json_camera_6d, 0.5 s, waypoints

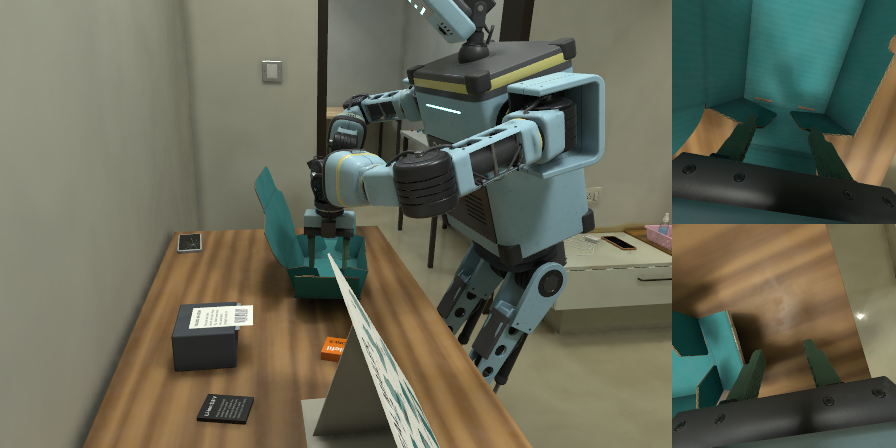R -16 -35 1518, -20 93 31, 1 -32 95, 50. L -18 89 1162, -3 95 32, 100 4 -3, 64. Base. Camera 1333, 2 -94 -33
{"right": {"position": [-0.016, -0.035, 1.518], "rotation": [-0.980, -0.189, -0.054, 0.009, -0.319, 0.948], "gripper": 0.050}, "left": {"position": [-0.018, 0.089, 1.162], "rotation": [0.041, -0.322, 0.946, 0.999, 0.043, -0.028], "gripper": 0.064}, "base": [0.000, 0.000, 0.000]}

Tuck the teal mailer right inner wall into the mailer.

{"right": {"position": [-0.021, -0.035, 1.481], "rotation": [-0.966, -0.251, -0.069, 0.016, -0.322, 0.947], "gripper": 0.050}, "left": {"position": [-0.018, 0.097, 1.165], "rotation": [0.041, -0.325, 0.945, 0.999, 0.034, -0.032], "gripper": 0.065}, "base": [0.000, 0.000, 0.000]}
